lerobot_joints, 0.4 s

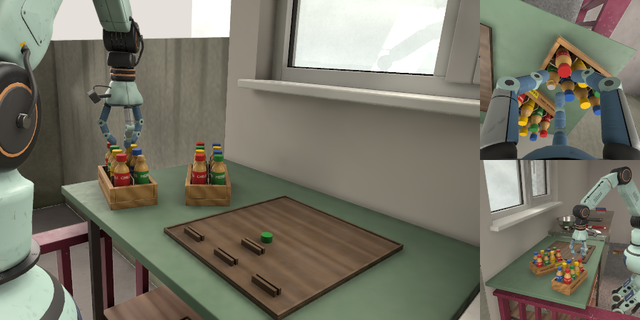R joints -44 26 97 -7 51 -27, 359 354 178, 0 1 -100, 26 97 1, 39, tips 0 -27 147, 24 14 146, -24 13 147. Torso joints 272. Base. Camera -105 -475 382, 71 65 -26, 68 -73 6
{"j1.pos": -43.8, "j2.pos": 25.7, "j3.pos": 97.1, "j4.pos": -6.6, "j5.pos": 51.2, "j6.pos": -27.3, "grip.pos": 27, "thumb_x.pos": 0.0, "thumb_y.pos": -27.3, "thumb_z.pos": 146.7, "index_x.pos": 23.6, "index_y.pos": 13.9, "index_z.pos": 146.2, "middle_x.pos": -23.7, "middle_y.pos": 13.5, "middle_z.pos": 146.6, "t1.pos": 271.8, "forward.pos": 0.0, "left.pos": 0.0, "turn_left.pos": 0.0}

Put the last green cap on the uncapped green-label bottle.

{"j1.pos": -35.2, "j2.pos": 20.6, "j3.pos": 102.9, "j4.pos": -5.7, "j5.pos": 49.8, "j6.pos": -31.3, "grip.pos": 27, "thumb_x.pos": 0.0, "thumb_y.pos": -27.2, "thumb_z.pos": 147.0, "index_x.pos": 24.0, "index_y.pos": 14.2, "index_z.pos": 146.2, "middle_x.pos": -23.5, "middle_y.pos": 13.1, "middle_z.pos": 146.9, "t1.pos": 271.8, "forward.pos": 0.1, "left.pos": 0.2, "turn_left.pos": 0.0}
